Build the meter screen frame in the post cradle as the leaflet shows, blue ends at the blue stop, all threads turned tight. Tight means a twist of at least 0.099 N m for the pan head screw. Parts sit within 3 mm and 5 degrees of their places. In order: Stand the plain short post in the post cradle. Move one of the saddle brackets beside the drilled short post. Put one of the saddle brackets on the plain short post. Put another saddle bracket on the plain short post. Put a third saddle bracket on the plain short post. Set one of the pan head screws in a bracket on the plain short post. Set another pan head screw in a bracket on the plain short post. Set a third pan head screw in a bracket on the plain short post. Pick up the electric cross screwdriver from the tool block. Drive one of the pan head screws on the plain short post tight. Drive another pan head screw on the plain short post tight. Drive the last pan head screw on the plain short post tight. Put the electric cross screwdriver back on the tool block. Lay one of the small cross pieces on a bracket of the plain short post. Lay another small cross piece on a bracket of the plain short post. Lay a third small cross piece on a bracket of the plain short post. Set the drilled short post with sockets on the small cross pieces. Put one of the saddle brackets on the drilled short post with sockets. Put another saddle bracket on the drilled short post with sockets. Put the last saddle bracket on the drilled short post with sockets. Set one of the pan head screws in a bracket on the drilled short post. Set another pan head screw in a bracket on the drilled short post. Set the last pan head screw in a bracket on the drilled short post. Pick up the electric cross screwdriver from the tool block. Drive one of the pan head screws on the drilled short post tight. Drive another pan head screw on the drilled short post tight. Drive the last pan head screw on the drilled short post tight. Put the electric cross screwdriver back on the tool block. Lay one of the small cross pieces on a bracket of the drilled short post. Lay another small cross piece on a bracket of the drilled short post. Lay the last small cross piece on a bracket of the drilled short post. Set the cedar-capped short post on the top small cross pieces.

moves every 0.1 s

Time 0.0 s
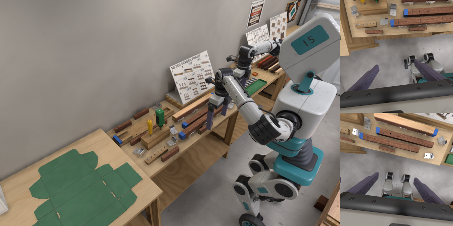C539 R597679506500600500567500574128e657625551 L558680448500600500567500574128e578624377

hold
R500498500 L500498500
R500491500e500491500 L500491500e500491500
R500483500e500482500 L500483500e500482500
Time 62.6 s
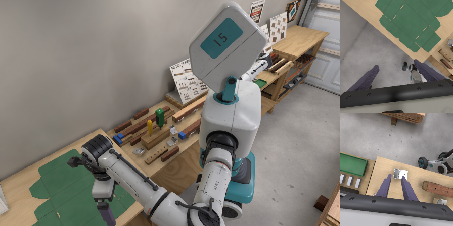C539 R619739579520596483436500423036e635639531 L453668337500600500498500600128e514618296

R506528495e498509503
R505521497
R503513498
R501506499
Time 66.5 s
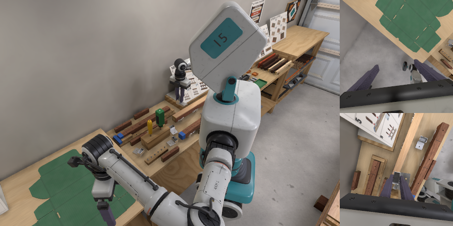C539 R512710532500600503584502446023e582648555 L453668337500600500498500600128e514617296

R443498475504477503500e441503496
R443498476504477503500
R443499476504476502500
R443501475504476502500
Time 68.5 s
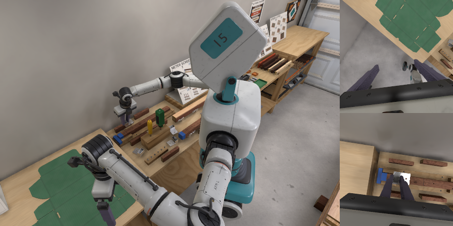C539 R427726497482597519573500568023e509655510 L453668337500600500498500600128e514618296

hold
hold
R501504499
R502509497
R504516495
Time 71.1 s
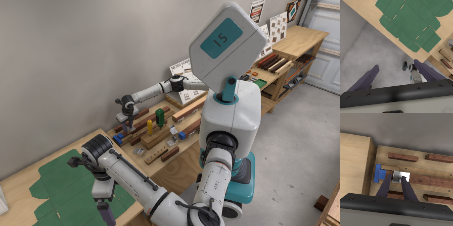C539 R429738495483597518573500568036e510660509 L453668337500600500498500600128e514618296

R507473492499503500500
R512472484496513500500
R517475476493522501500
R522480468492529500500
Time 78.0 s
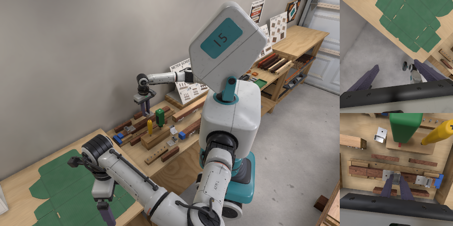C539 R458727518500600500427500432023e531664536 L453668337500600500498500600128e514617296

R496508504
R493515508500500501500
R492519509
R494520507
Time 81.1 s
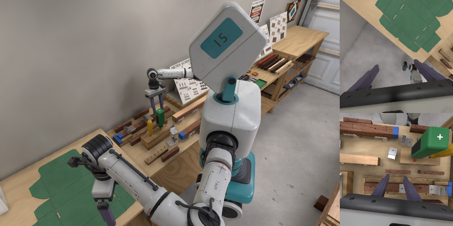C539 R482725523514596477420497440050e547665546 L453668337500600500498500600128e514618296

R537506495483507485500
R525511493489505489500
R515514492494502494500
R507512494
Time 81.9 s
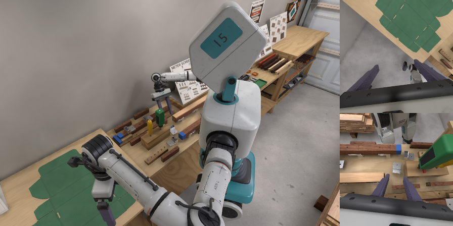C539 R495731519527587458416500446050e551669546 L453668337500600500498500600128e514618296

hold
hold
R501504499
R503510497
R506519493
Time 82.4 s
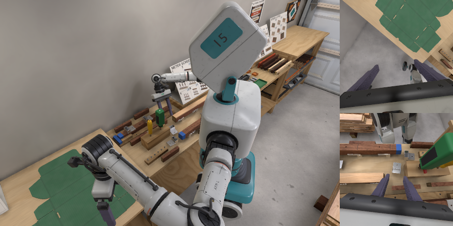C539 R495733518527587458416500446050e552670546 L453668337500600500498500600128e514617296

R508526489
R509530486
R509531486
R508526488
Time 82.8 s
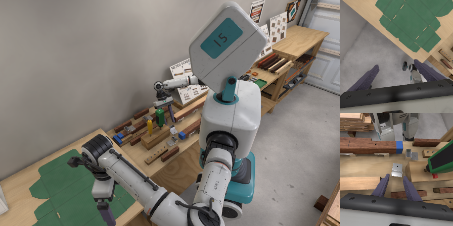C539 R498744513527587458416500446050e554675545 L453668337500600500498500600128e514617296

R506519491
R503511494
R502505497
R501502499
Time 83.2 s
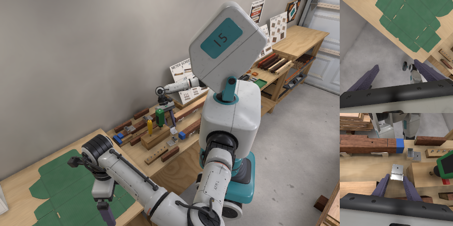C539 R501751510527587458416500446050e556677544 L453668337500600500498500600128e514617296

hold
R500501500
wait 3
R500500500500500500460
R500500500500500500460
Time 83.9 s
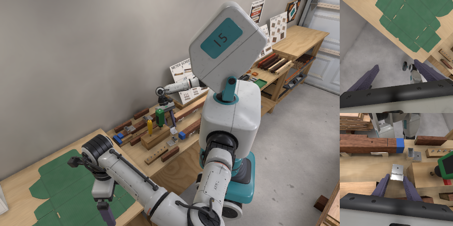C539 R501752510527587458416500446050e556677544 L453668337500600500498500600128e514618296

R500500500500500500460
R500500500500500500460
R500499500500500500490
R500499500500500500490
R500496500500500500490
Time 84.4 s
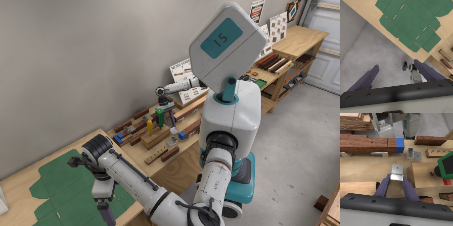C539 R501752510527587458416500446042e556677545 L453668337500600500498500600128e514618296

R500491500
R499481501500499500500
R499468502500497501500
R498460507501490503500
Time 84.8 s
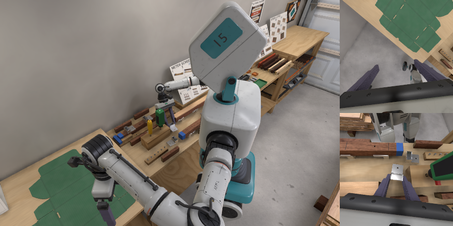C539 R500743510527587459417499444042e556674546 L453668337500600500498500600128e514617296

R495458515503479505500
R492463523504470507500
R490472527504465507500e481477500
R489481530504462505500e478470499
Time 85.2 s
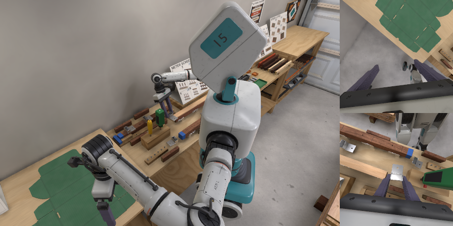C539 R498728519532592476446496416042e551665547 L453668337500600500498500600128e514618296

R487485533505461504500e480468498
R487488534505460502500e481471496
R487491533504460500500e481475494
R487493533503460497500e484480493
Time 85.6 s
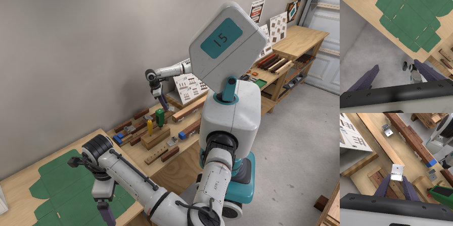C539 R493723532535594499496501400042e542653545 L453668337500600500498500600128e514618296

R487495533503460494500e484487491
R488498530504462493500
R490502525503467492500
R493509518502475493500
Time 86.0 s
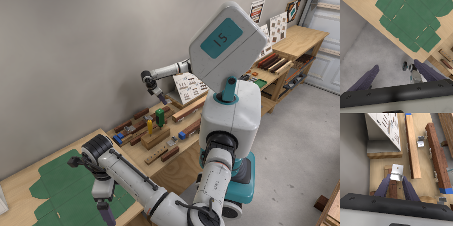C539 R487721547537589527556502417042e535649542 L453668337500600500498500600128e514617296

R495515511502484495500
R498515506501492497500
R499510502
R500505500
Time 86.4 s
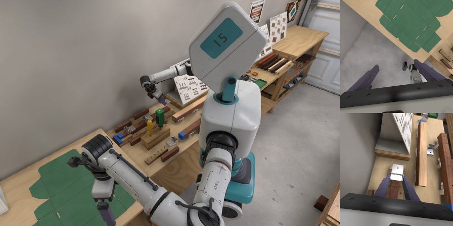C539 R486727550537586534568499427042e533651540 L453668337500600500498500600128e514617296

R500503499500500501500
hold
hold
hold
R498504498
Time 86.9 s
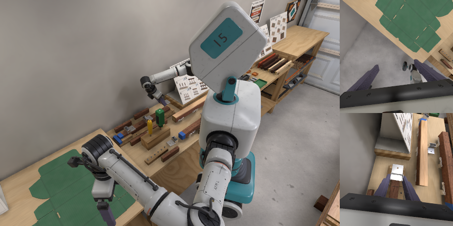C539 R486728550536587534568500427042e534652540 L453668337500600500498500600128e514617296

R496508495
R492514492
R490519490
R494520493
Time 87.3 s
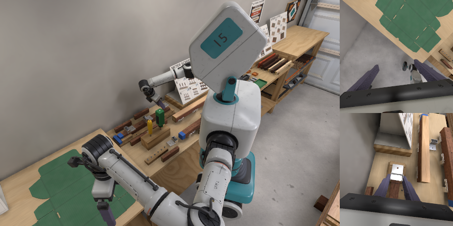C539 R483734547537587534568500427042e530655537 L453668337500600500498500600128e514617296

R497518497
R499515500
R500511500
R500508500
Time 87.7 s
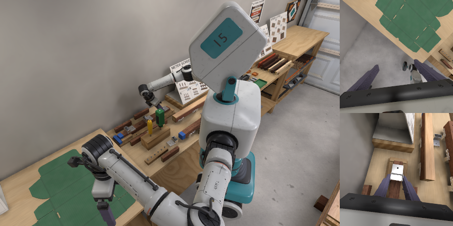C539 R482740546536587534568500427042e528658535 L453668337500600500498500600128e514617296

R500506500
R500504500
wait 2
R500503500500500500510
hold
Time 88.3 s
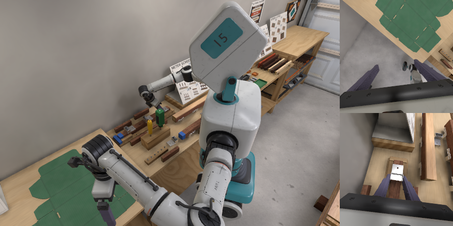C539 R482742546537587534568500427042e528659535 L453668337500600500498500600128e514618296

hold
hold
hold
R500499500
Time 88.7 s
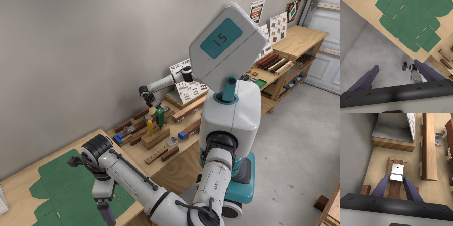C539 R482742546536587534568500427052e528659534 L453668337500600500498500600128e514618296

hold
hold
hold
R498494498
R495488495
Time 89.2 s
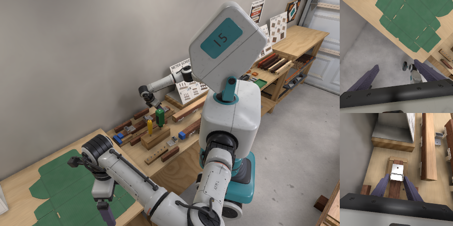C539 R482741546536587534568500427052e528659535 L453668337500600500498500600128e514617296

R493482492
R494479490
R504477487499500501500
R517478484498500502500
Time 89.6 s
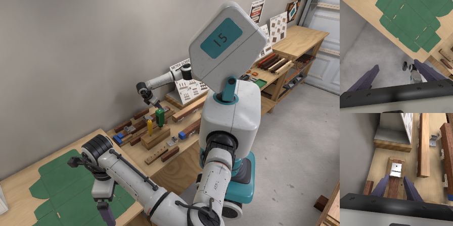C539 R481732541536587534568500427052e528655535 L453668337500600500498500600128e514617296

R531480478496500503500
R542482471495500504500
R546485464494500505500
R543488458493500506500
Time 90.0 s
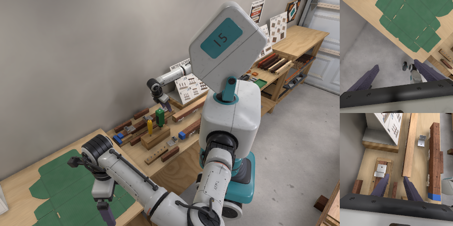C539 R497724529528592529569501428052e542651546 L453668337500600500498500600128e514617296

R538490451492501506500
R531491446492501506500
R521493441491500506500e499497500
R511495438491500507500e487498494
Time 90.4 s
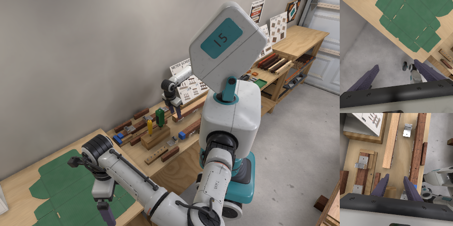C539 R509720506518597518569501428052e548650549 L453668337500600500498500600128e514618296

R498496437491500507500e475504486
R487499436491500507500e467508480
R475503440492500506500e463508476
R467507446492500506500
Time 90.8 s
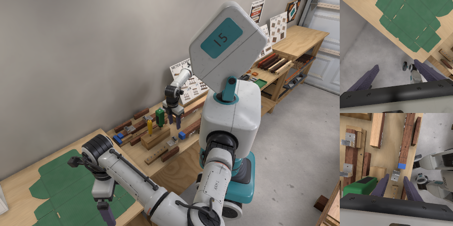C539 R504720480507599508569501428052e535652541 L453668337500600500498500600128e514617296

R465512456493500505500
R468517467495500504500
R478521481497500503500
R488522491
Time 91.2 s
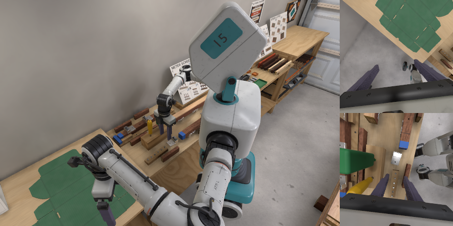C539 R491726465502600501570499428052e524657532 L453668337500600500498500600128e514617296

R495516497499500502500
R499508499
R499504500
hold
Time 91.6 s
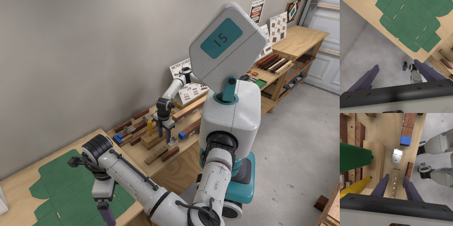C539 R490731464500600500570500428052e524660531 L453668337500600500498500600128e514618296

hold
hold
R500506500500500500468
R500513500
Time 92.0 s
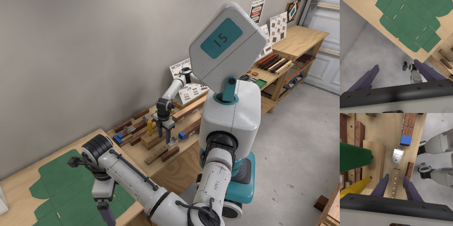C539 R490732464500600500569500428052e525660531 L453668337500600500498500600128e514618296

R499523500
R499530500
R500530500
R500525500
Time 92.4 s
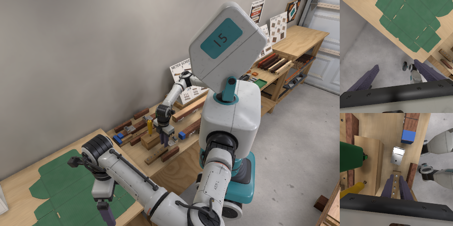C539 R490744464500600500570500428020e525666530 L453668337500600500498500600128e514618296

R500516500
R500508500
R500504500
hold
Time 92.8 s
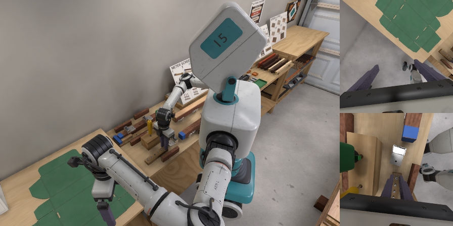C539 R490748464500600500569500428020e526668529 L453668337500600500498500600128e514618296

hold
R500500500
hold
hold
R500500500500500500479
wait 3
